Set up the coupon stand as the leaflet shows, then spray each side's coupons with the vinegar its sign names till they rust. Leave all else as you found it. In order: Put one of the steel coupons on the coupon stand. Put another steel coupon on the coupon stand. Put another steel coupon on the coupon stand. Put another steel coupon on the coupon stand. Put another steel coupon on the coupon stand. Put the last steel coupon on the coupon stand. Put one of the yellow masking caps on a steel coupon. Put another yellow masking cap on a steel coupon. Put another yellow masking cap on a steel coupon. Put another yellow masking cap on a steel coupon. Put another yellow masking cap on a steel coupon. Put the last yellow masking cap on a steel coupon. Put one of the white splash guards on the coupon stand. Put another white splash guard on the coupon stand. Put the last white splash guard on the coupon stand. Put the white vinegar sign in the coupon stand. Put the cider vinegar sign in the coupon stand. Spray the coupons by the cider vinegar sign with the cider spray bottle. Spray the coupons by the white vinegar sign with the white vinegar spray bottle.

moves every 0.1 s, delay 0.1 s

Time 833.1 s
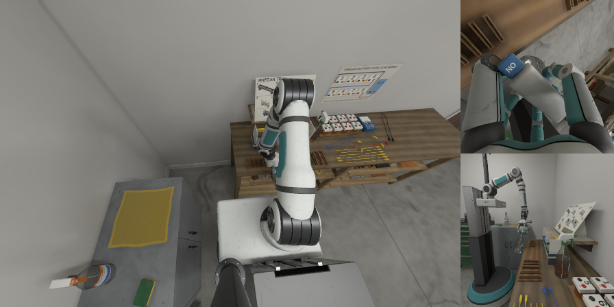C558 R580729362551586497519485403041t500456645i526491646m514520643r490514644l483493644e548576342 E495558

Rt500515495i463513473m491479488r515481484l526512480
Rt500510497i469511479m495484493r512486489l520510486
Rt500506498i473510483m498488496r509490493l516509490
Rt500504499i475509485m500490497r507493495l513508492
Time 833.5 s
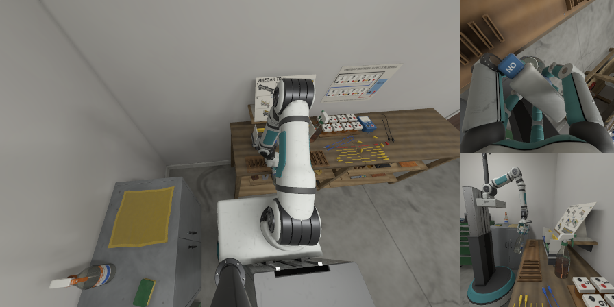C558 R580729362551586497519485403042t500454645i526491646m514520643r490514645l483494644e548576342 E495558

Rt500505499i477509487m501492498r506495496l510507494
Rt500505499i479508488m501493498r505496497l508506495
Rt500506499i480507490m501493499r504496497l507505496
Rt500506499i481506491m501493499l506503497
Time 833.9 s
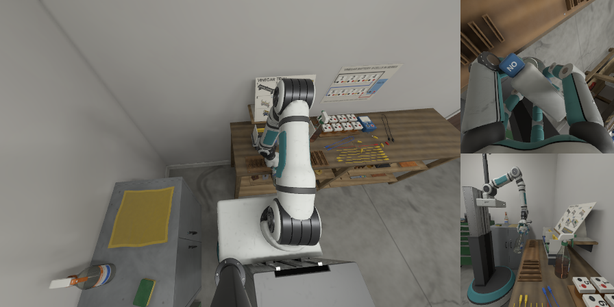C558 R580729362551586497519485403048t500449646i527492647m515521644r490515645l483495645e548576342 E495558

Rt500506499i482506491m501494499r503496498l505503497
Rl505502498
Ri482505491r503496498l504502498
Rt500507499i483505491
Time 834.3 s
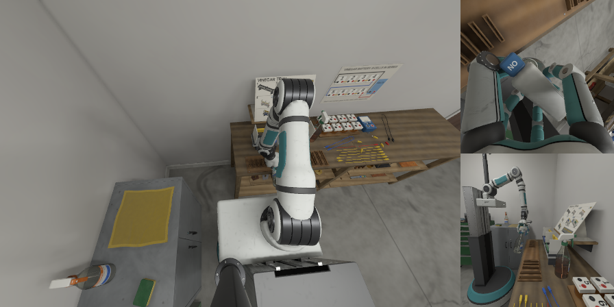C558 R580729362551586497519485403050t500447646i527492647m516522645r489516645l482495645e548576342 E495558

Rt500513497i474508484m497488495r507491494l511503493
Rt500523494i464511475m490479488r514481486l523507485
Rt500527492i459513469m487475484r517477481l528508480
Ri459513468l528509480
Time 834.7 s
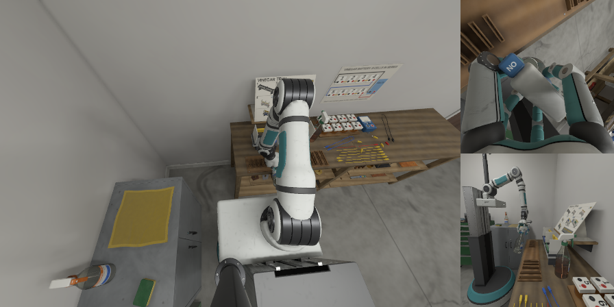C558 R580729362551586497519485403044t500452645i526492646m514520643r490514645l483494644e548576342 E495558

Rt500520494l528511479
Ri462513471r517479481l528512478
Rt500517494
R500495498500500500500t500513496i465512476m492481490r514484487l523511483
